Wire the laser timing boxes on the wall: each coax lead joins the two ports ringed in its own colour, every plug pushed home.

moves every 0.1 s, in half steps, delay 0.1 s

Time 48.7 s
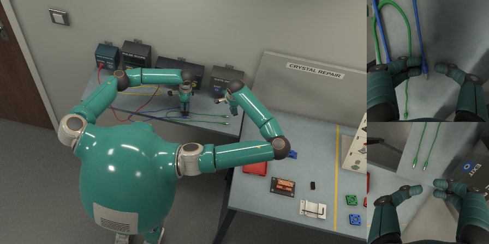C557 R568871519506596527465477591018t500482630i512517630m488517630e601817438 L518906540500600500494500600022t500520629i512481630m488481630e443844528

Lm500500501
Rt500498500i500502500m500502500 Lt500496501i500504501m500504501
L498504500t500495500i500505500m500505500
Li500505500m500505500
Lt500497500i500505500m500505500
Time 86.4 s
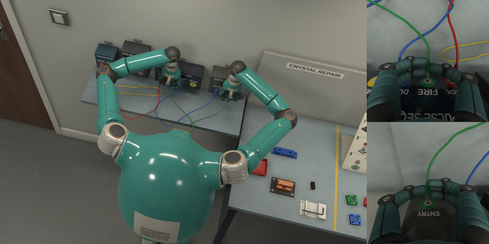C557 R570884537500600499402500518003t500489628i512508630m488510630e619836481 L501884554500600500403500524003t500511628i512492629m488490630e430838529

R503498512 L503498512
R503498514 L503498516
R503500516 L504498518e509490502
R504500518 L504500520
R505500521 L505500523t500478483i500520488m500520487
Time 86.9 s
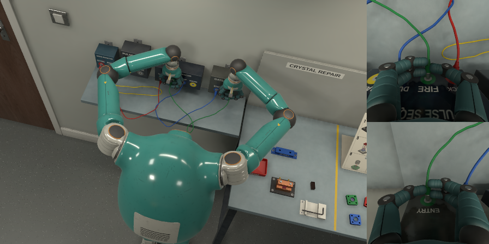C557 R570884539500600499402500518003t500489629i512508630m488510630e618836482 L501884555500600500403500525003t500511628i512492630m488490630e432837529

R505500523 L506500525
R508500525 L506500527
R508500525 L506500527t500477482i500520487
R508500529 L505502534
R510500535 L506502538
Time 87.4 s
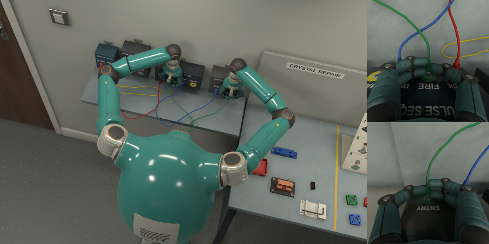C557 R570884540500600499402500517003t500489629i512508630m488510630e617836483 L501884557500600500403500525003t500512629i512493630m488491630e433837530

R502504510 L502506510500500500500
L502504510
hold
R503502512
hold
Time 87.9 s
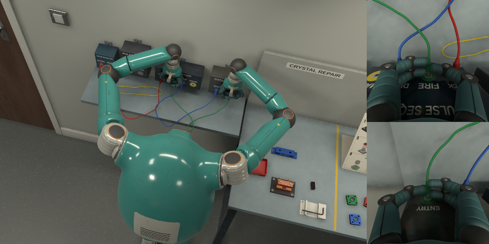C557 R570884540500600500402500518003t500489629i512508630m488510630e617836483 L501884557500600500403500525003t500511629i512492631m488491630e433837530

L503504512
R503500512 L500504510
R501500504 L499502504502498500500
R500500498 L497502497
R499500496 L497502495
L497502497
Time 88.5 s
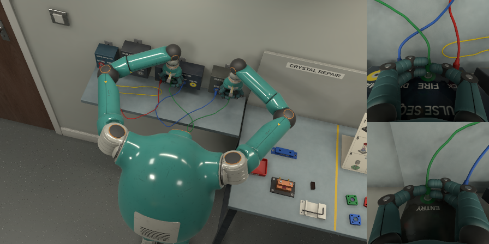C557 R570884540500600500402500518003t500489629i512508630m488510630e618836482 L501884557500600501403500524003t500511629i512492631m488491631e432837530

R500500502 L500502502
R501500506 L501502506
R502500508
L499502506
hold
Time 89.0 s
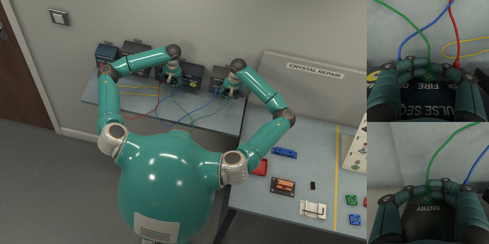C557 R570884540500600500402500518003t500489629i512508630m488510630e617836482 L501884557500600500403500524003t500511629i512492631m488491631e432837530

hold
R500502502 L500502502
hold
hold
hold
R500500502 L500500502
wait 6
Lt500476481i500520486m500521486
Rt500523482i500480487m500479487
Rt500518486i500486490m500484490 Lt500482486i500515490m500515490
Rt500505496i500498497m500496497 Lt500494495i500502496m500504496
Rt500495500i500508500m500506500 Lt500505500i500492499m500494499
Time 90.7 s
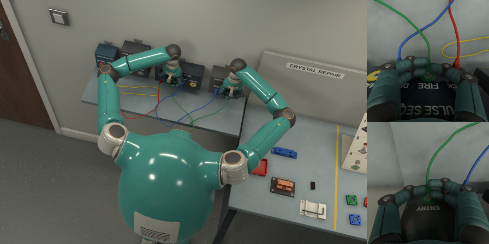C557 R570884540500600500402500518003t500489629i512508630m488510631e618836482 L501884557500600501403500524003t500511630i512492631m488491631e432837530

Rt500493500i500509500m500507500 Lt500507501i500490500m500492500
Rt500492501i500510501m500508500 Lt500508501i500490501m500492500
Rt500495501i500505501m500504500 Li500495501m500496501
Rt500499500i500501500 Lt500501499i500499500m500499500
R500498498t500501500 L500498498t500499500
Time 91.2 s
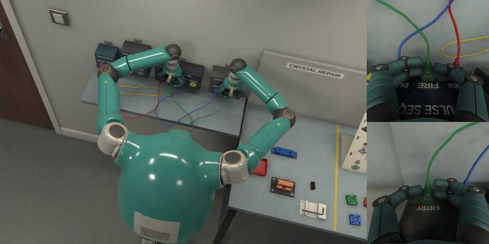C557 R570884540500600500402500518020t500481629i512518631m488518630e618836482 L501884557500600501403500524020t500519630i512482631m488482630e432837530

R494476493498496500500i500499500m500499500 L495478495500498500500t500499500
R486450483498490500500 L489456488500494500500
R469448460500480500500 L472452467502486498500e463466492
R454464439500470500500 L457462446503478495500e437460483
R448478442498464500500 L447474444503472495500e428470479
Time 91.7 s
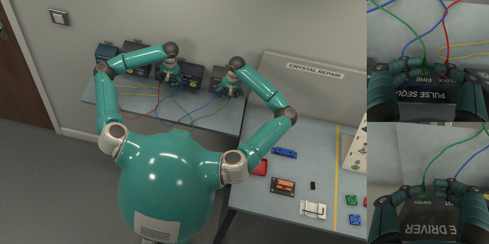C557 R566875534500600500400500507018t500482629i512517631m488517630e618832482 L497876552501600501401501517019t500518630i512482630m488483631e428833529

R448488458498464500500e492474508 L446484452503470495500
R449496481498464500500e483474516 L446494471503470495500
R452496496500464500500 L448494487503470495500
R452502505500464500500 L448498497503470495500
R453500508500464500500 L451496503503470495500
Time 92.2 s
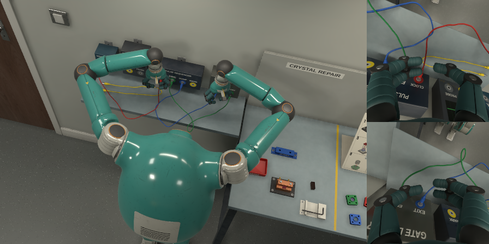C557 R554873526500600499403500477018t500482629i512517631m488517630e615828485 L485872543505600506400505492019t500518630i512483630m488483631e410828522

R453502510500462500500 L450498505503468495500
R455502510500464500500 L450500505503470495500
R455502508500464500500 L450500505505470495500
R453500508500464502500 L449498503505470495500
R453502508500464502500 L451498503505470495500
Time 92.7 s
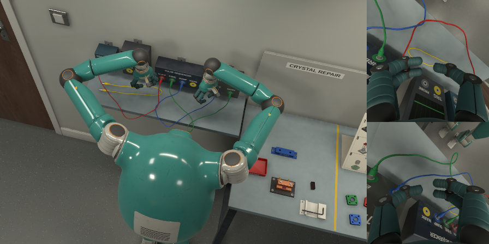C557 R540873529500600499418500442018t500482629i512517631m488517630e605829492 L470872545507599512408511462019t500518630i512483630m488483631e396826514

R453500510502464500500 L452498505503470495500
R453500510502464500500 L452498505503470495500
R453500510500464500500 L449498503505470495500
R455502508500464500500 L450500505505470495500
R455502508502464500500 L450500505503470495500
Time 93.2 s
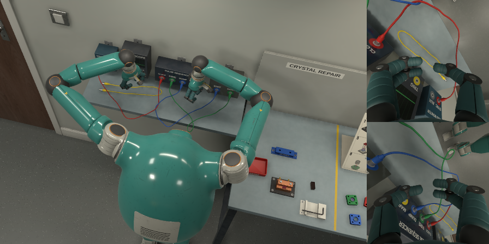C557 R527873532500600499443499418018t500482629i512517631m488517630e594829498 L456871546508598518423518438019t500518630i512483630m488483631e385823503

R455502510502464502500 L452498505503470495500
R453502510500464502500 L452498505505470495500
R453502508500464500500 L451498503505470495500
R455500508500464500500 L451498503505470495500
R461500507502468500500 L458498503503472495500
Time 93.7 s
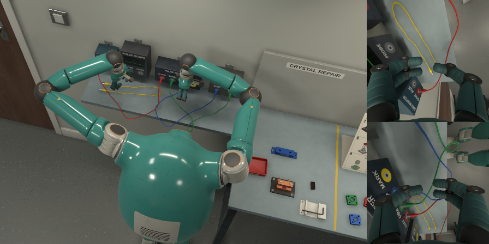C557 R514874534500600499473499404018t500482629i512517631m488517630e582829502 L443871547507597524445524420019t500518630i512483630m488483631e378819491

R469500507502474500500 L466500503503478497500
R480500504500486500500 L480500502502488498500
hold
hold
hold
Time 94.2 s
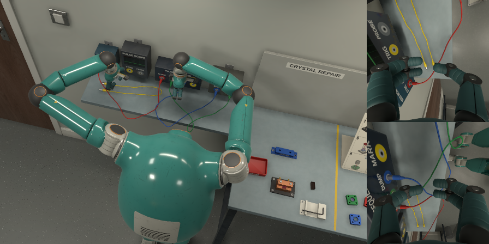C557 R509874535500600499488499401018t500482629i512517631m488517630e575829504 L436870548506596527457527414019t500518630i512483630m488483631e375815484

B500501500
B500504500
B500508500
B500512500
B500517500
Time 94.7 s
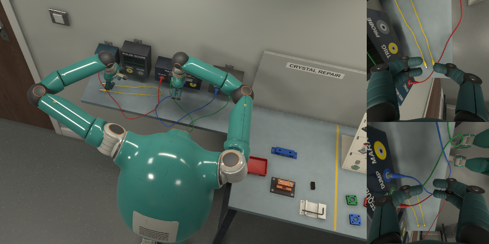C557 R507874535500600499488499401018t500482629i512517631m488517630e574829504 L435870549506596527456527414019t500518630i512483630m488483631e373815485

B500521500
B500525500
B500528500
B500531500
B500533500
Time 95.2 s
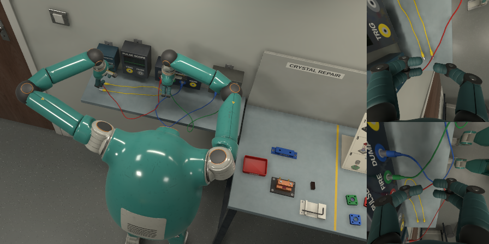C557 R496874538500600499488499401018t500482629i512517631m488517630e563829507 L424870551506596527456527414019t500518630i512483630m488483631e362815487

B500535500
B499536500
B499537500
B500538500
B500538500
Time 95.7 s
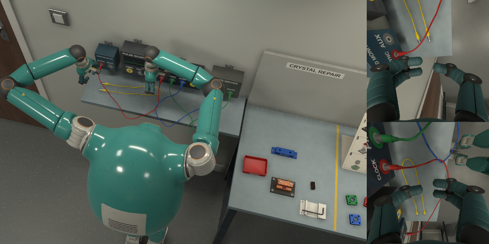C557 R477874542500600499488499401018t500482629i512517631m488517630e544829511 L405870555506596526456527414019t500518630i512483630m488483631e343815491

B500537500
B500536500
B500534500
B500532500
B500529500
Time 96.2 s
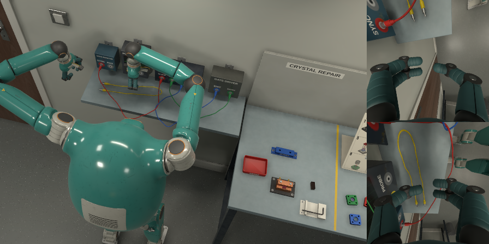C557 R456874547500600499488499401018t500482629i512517631m488517630e525829515 L384870560506596527456527414019t500518630i512483630m488483631e324815496

B500526500
B500522500
B500519500
B500515500
B500510500
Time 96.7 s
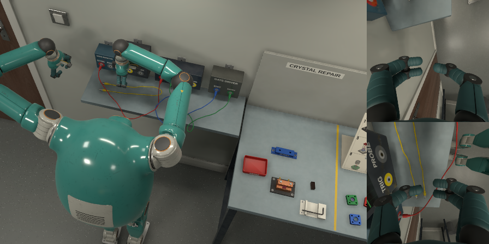C557 R444874549500600499488499401018t500482629i512517631m488517630e511829518 L371870562506596526456527414019t500518630i512483630m488483631e311815498

B500506500
hold
hold
hold
hold
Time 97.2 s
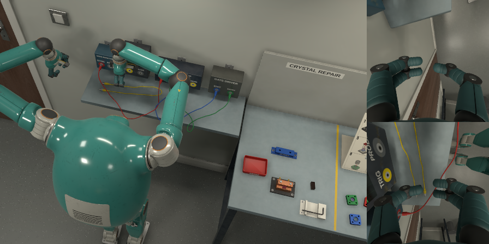C557 R442874550500600499488499401018t500482629i512517631m488517630e508829519 L369870563506596527456527414019t500518630i512483630m488483631e308815499

hold
R503524516t500498500i500502500m500502500
R506550529502500500500
R505576523
R503590512
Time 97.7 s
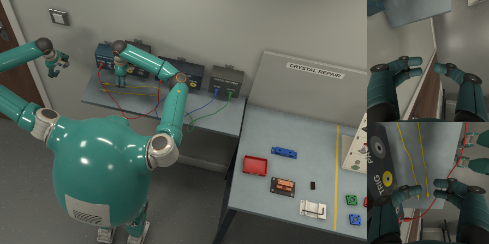C557 R442881554500600500488500401021t500480629i512518631m488518630e508832519 L369870563506596526456527414019t500518630i512483630m488483631e308815499

R498596502
R490590500
R458564505
R428532510
R418510508504500499500
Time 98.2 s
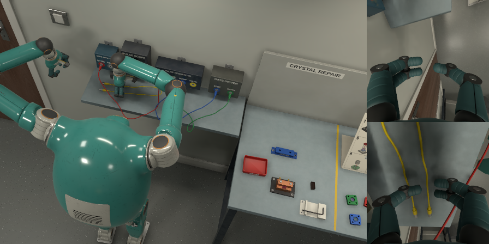C557 R439901555500600500488500401022t500480629i512519631m488519630e505844519 L370870563506596526456527414019t500518630i512483630m488483631e308815499

R426502506506500501500
R442498505512500499500
R458500505514500499500
R468500503516500498500e478488501
R474500502514500499500
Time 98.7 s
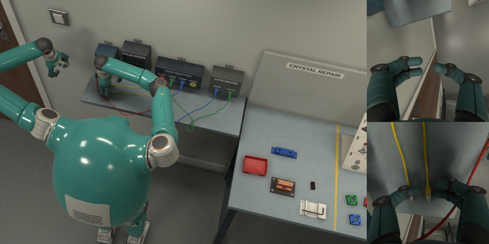C557 R421903557501600507488507401022t500480629i512519631m488519630e488844519 L369870563506596527456527414019t500518630i512483630m488483631e308815499

R484498502
hold
hold
hold
R499508496
R499514494
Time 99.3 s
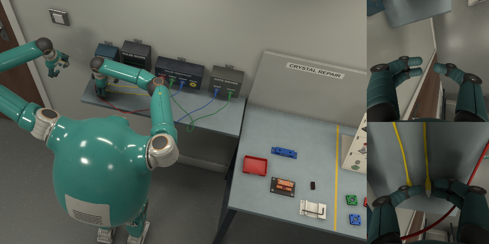C557 R418903557501599514489514402022t500480629i512519631m488519630e486842519 L369870563506596526456527414019t500518630i512483630m488483631e308815499

R499512494496500501500
R499506494492500502500
R499504496490500500500
R499506496492500500500m500501500
R500506498492500502500
